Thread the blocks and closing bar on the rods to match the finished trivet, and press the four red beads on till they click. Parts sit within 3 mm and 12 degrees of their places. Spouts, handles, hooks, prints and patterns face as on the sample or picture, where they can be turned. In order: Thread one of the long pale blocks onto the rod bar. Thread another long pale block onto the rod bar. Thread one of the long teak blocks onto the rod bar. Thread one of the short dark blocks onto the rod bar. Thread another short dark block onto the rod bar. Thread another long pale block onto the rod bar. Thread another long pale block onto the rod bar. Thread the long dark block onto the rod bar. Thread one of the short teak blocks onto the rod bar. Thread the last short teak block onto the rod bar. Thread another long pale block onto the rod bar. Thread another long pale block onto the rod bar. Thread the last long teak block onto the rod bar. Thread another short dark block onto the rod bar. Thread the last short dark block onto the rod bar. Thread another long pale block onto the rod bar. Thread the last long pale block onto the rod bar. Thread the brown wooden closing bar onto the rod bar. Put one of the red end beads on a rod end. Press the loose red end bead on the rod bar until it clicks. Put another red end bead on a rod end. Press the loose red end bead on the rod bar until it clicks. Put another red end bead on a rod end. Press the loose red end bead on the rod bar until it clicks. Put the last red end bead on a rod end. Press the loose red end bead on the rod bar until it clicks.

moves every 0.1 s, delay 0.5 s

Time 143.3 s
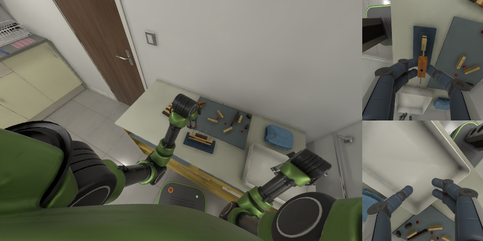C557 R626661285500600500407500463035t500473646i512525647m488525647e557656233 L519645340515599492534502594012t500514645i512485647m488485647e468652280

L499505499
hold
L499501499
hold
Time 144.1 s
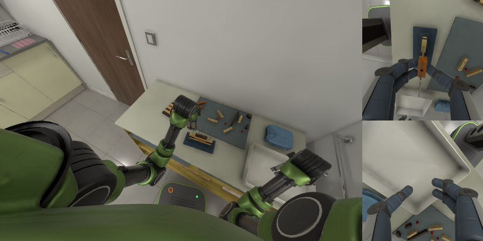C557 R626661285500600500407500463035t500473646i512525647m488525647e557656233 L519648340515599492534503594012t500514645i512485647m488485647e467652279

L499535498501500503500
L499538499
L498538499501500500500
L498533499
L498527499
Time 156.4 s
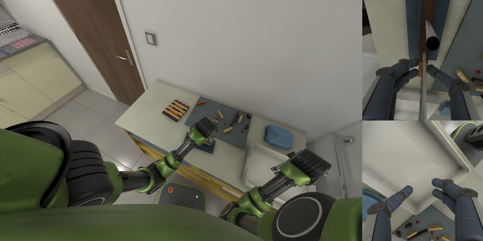C557 R626661285500600500407500463035t500473646i512525647m488525647e557656233 L546671330519598491536502593014t500516646i512485647m488485648e468654270

hold
hold
hold
L499496500
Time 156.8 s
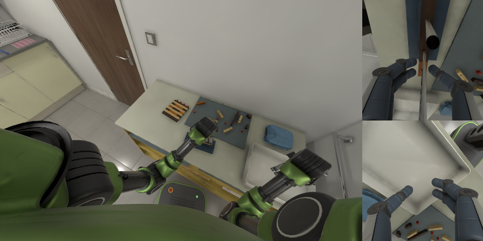C557 R626661285500600500407500463035t500473646i512525647m488525647e557656233 L546671330519598491536502593029t500523646i512478647m488477647e468654270

L499487500
L503480498500499500500
L516484494501496503500
L529494495503493507500
L538507509504493509500
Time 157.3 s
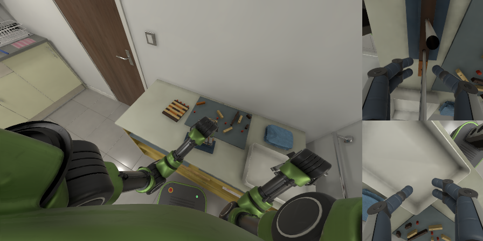C557 R626661285500600500407500463035t500473646i512525647m488525647e557656233 L546671330519598491536502593035t500527646i512475647m488474647e468654271

L538516527504495509500
L529521548503499508500
L517523562503502506500
L506525570502504504500
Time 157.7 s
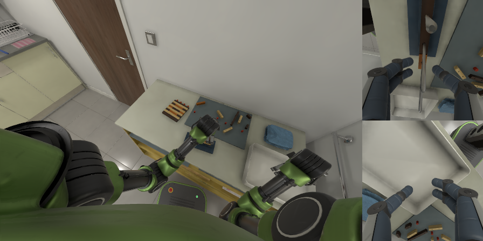C557 R626661285500600500407500463035t500473646i512525647m488525647e557656233 L548666329519598491535502594036t500527646i512474647m488474647e471653272

L499526572502505503500
L495526571502506502500
L493525566503506502500
L493521554503505501500
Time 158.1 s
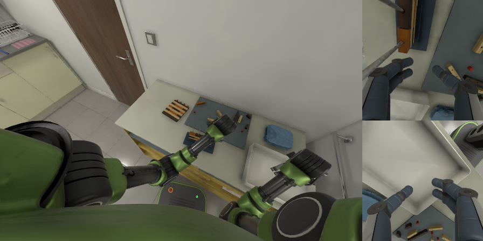C557 R626661285500600500407500463035t500473646i512525647m488525647e556656234 L561671340506600496529502596036t500527646i512474647m488474647e486645282

L494515539502504501500
L495507522
hold
hold
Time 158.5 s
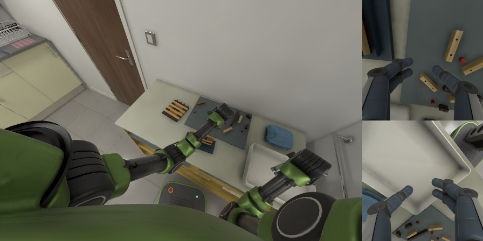C557 R626661285500600500407500463035t500473646i512525647m488525647e556656233 L562681365501600498535502594036t500527646i512474647m488474647e491638295

hold
hold
L499507499t500494500i500506500m500505500
L500515499501500499500
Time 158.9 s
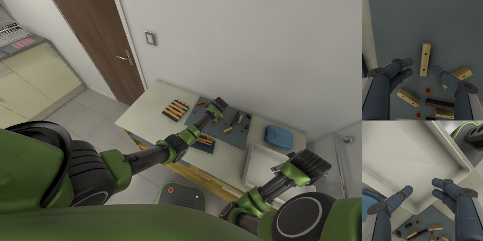C557 R626661285500600500407500463035t500473646i512525647m488525647e556656233 L560686378500600499539501592036t500527646i512474647m488474647e493634300

L499518499t500494500i500506500m500505500
L499515499t500494500i500506500m500505500
L499510499t500494500i500506500m500505500
L499506499t500494500i500506500m500505500
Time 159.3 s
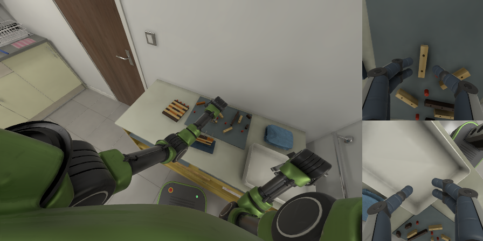C557 R626661285500600500407500463035t500473646i512525647m488525647e556656233 L560686379500600500539500592035t500527646i512475647m488474647e493634300

Lt500494500i500506500m500505500
Lt500494500i500506500m500505500
Lt500498499i500502499m500501500
Lt500495498i500505498m500503499
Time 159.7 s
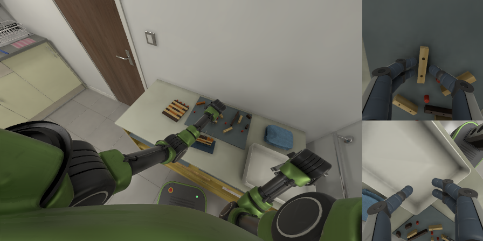C557 R626661285500600500407500463035t500473646i512525647m488525647e556656233 L560692378501600500539500592020t500519646i512482647m488481647e492634300

Lt500494497i500505497
Li500505498m500503498
hold
L499497499t500495498
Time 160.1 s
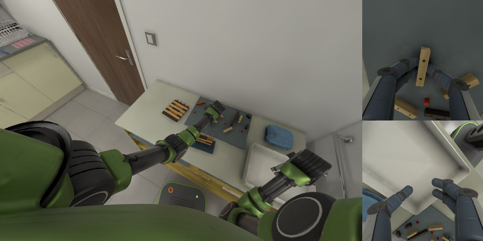C557 R626661285500600500407500463035t500473646i512525647m488525647e556656233 L560693379501600500539499592012t500514646i512486647m488484647e492634300

L499487499
L498474498
L492457492
L484444484
L473440474500499500500
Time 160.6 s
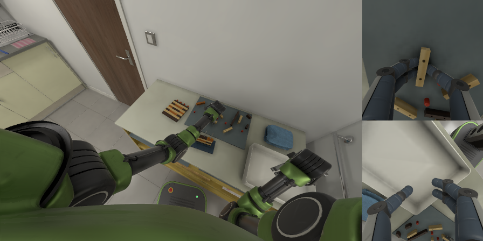C557 R626661285500600500407500463035t500473646i512525647m488525647e556656233 L560693378501600500539499592012t500514646i512486647m488484646e492634300

L466442466500498500500
L461445460499498501500
L459447458499498501500
L458450456499498501500
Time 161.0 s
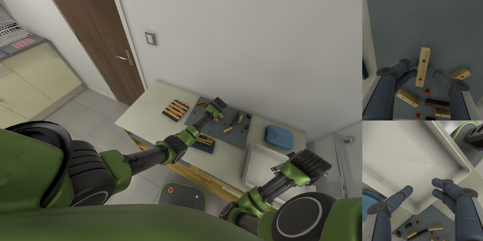C557 R626661285500600500407500463035t500473646i512525647m488525647e556656233 L558680376501600501539499592012t500514646i512486647m488484646e490636298

L457454455
L455462451499498501500
L455471450
L462484455499498501500
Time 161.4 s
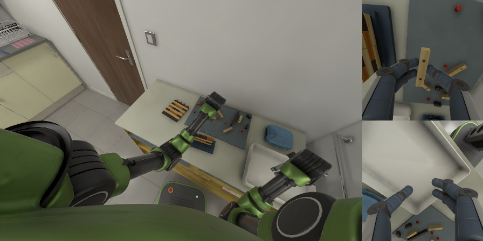C557 R626661285500600500407500463035t500473646i512525647m488525647e556656233 L546660364501600501537499593012t500514646i512486647m488484646e484643291

L471494464
L483500478
hold
hold
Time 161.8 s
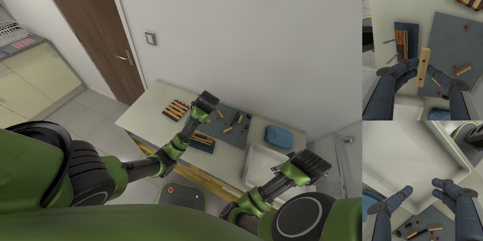C557 R626661285500600500407500463035t500473646i512525647m488525647e556656233 L531646347501600501535499594012t500514646i512486647m488484646e478648284

hold
hold
hold
L499500499500498500500
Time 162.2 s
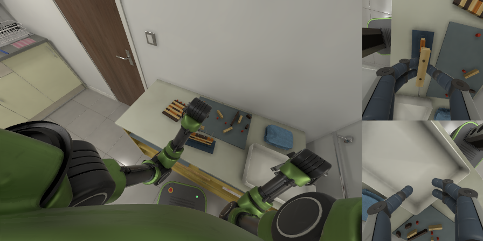C557 R626661285500600500407500463035t500473646i512525647m488525647e557656234 L524645338501600501534499594012t500514646i512486647m488484646e474651279

L499501500500496500500
L500502501500495501500
L500502501500495501500
L500503500501496501500
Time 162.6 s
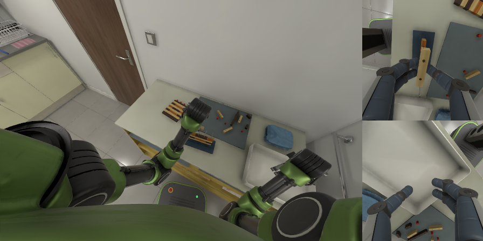C557 R626661285500600500407500463035t500473646i512525647m488525647e557656233 L524645338500600500534500594012t500514646i512486647m488484646e474651279

L499503499
L499504499
L498504499
L499505499
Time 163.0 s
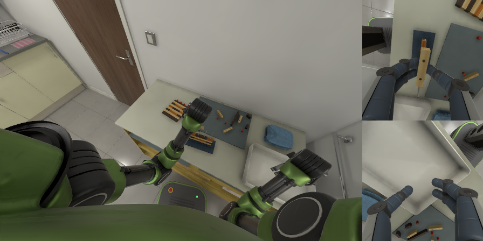C557 R626661285500600500407500463035t500473646i512525647m488525647e557656233 L524646338499600500529500596012t500514646i512486647m488484646e474650279

L499505499
hold
hold
hold
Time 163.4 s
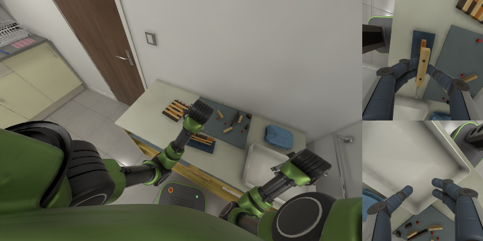C557 R626661285500600500407500463035t500473646i512525647m488525647e557656233 L524647338499600501527500596012t500514646i512486647m488484646e474651278

L498510500499500500500
L498522500
L498534500
L498539499
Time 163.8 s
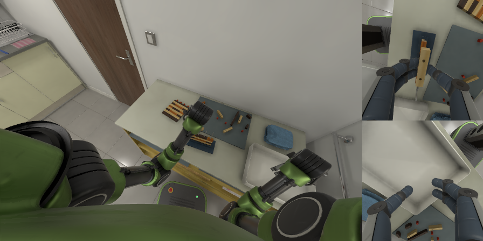C557 R626661285500600500407500463035t500473646i512525647m488525647e557656233 L524648338499600501527500596012t500514646i512486647m488484646e473651278

L498537499
L499530499
L499519499
hold
hold
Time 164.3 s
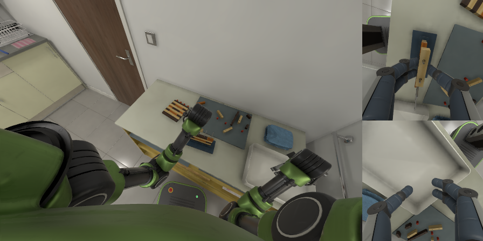C557 R626661285500600500407500463035t500473646i512525647m488525647e557656233 L524657338499600500527501596012t500514646i512486647m488484646e468653274

hold
L499500499t500497499i500504499m500503500
Lt500499500i500501500m500501500
Lt500501500i500499500m500499500
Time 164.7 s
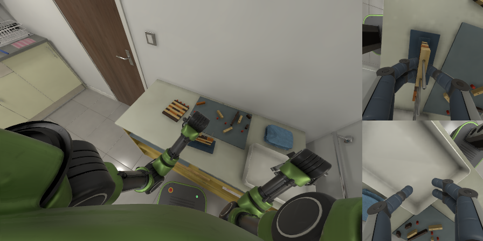C557 R626661285500600500407500463035t500473646i512525647m488525647e557656233 L524667338499600500527501596011t500514646i512486647m488484646e465654271

Lt500502500i500498500m500498500
Lt500503500i500497500m500496500
Lt500504500i500496500m500495500
Lt500511500i500490500m500490500
Lm500494500
Li500494499
hold
L499497499
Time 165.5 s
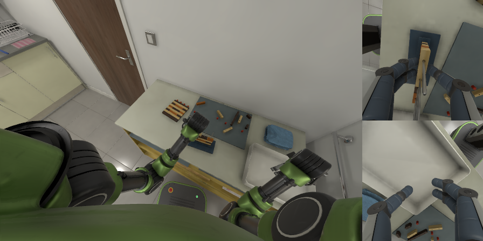C557 R626661285500600500407500463035t500473646i512525647m488525647e557656233 L524667338499600500527501596017t500517646i512484647m488481647e465654270

L499488499
L500475499
L502457498499499500500
L506444496499497500500
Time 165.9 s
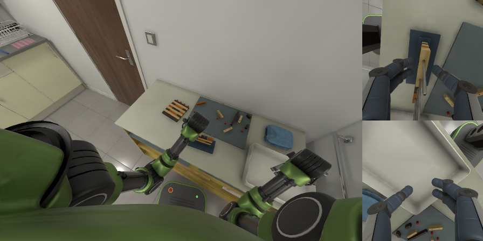C557 R626661285500600500407500463035t500473646i512525647m488525647e557656233 L524667338499600500527501596035t500527646i512475647m488475647e465654270

L519444496500492500500
L533454498500487500500
L548476506500482500500
L558496515499478500500
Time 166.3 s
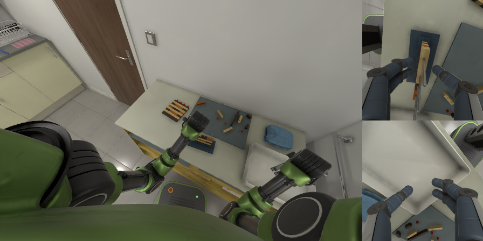C557 R626661285500600500407500463035t500473646i512525647m488525647e557656233 L524662338499600500527501596035t500527646i512475646m488475647e468653273

L561516521500477500500
L560529524501478499500
L554540522501480499500
L549548520501482499500
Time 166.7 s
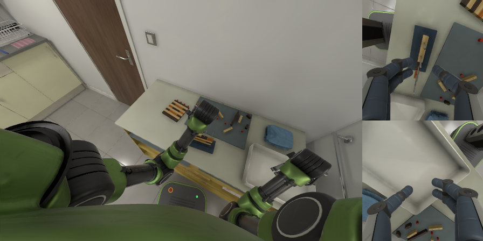C557 R626661285500600500407500463035t500473646i512525647m488525647e557656233 L532644338499600499516501599035t500527646i512475646m488475647e483647282

L545554516501484499500
L541558514501485499500
L538558513501486498500
L536556512501487498500
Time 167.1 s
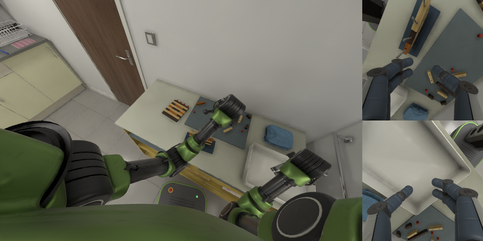C557 R626661285500600500407500463035t500473646i512525647m488525647e556656233 L553650345499600498489501599035t500527646i512475646m488475647e496638288

L530547510501489499500
L522536507501491499500
L512521504
L505510501
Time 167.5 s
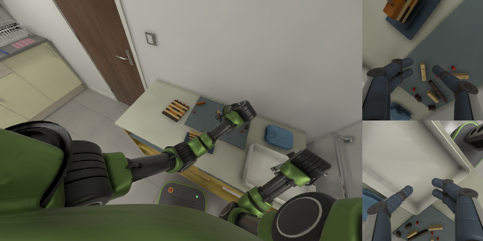C557 R626661285500600500407500463035t500473646i512525647m488525647e556656233 L570669352499600499469501595035t500527646i512475646m488475647e505630291

hold
hold
L498499499
hold
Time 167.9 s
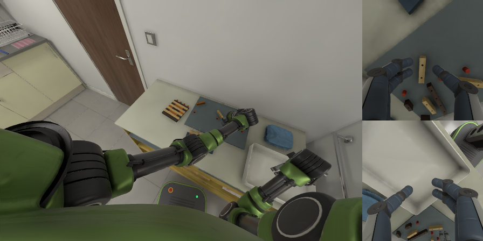C557 R626661285500600500407500463035t500473646i512525647m488525647e556656233 L580684355499600499457500590035t500527646i512475646m488475647e514618295

hold
L498506499t500496500i500503500m500503500
L498513499500499500500t500494500i500505500m500505500
L497517499t500494500m500505500
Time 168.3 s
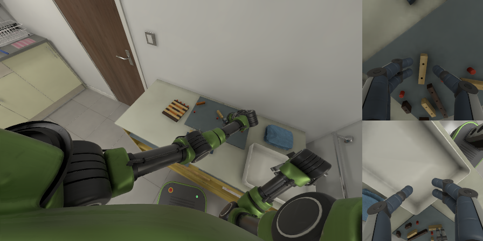C557 R626661285500600500407500463035t500473646i512525647m488525647e556656233 L581686356500600500456500590035t500527646i512475646m488475647e515617296

L498514499t500494500i500505500m500505500
L498510500t500494500i500505500m500505500
L499505500t500494500i500505500m500505500
Lt500494500i500505500m500505500
